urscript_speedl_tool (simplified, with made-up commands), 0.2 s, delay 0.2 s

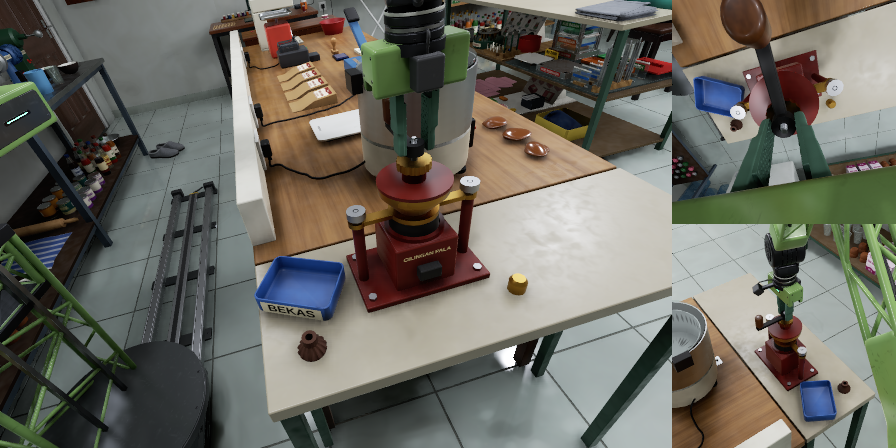R 74 233 433, 0 100 0, 97 0 24, 27. Base. Camera 461, -8 62 78, 99 13 0

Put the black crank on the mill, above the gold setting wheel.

speedl(in_tool([-0.001, 0.000, 0.017, 0.00, 0.00, 0.00]), a=5)
rq_move(212)
set_base([0.000, 0.000, 0.00])
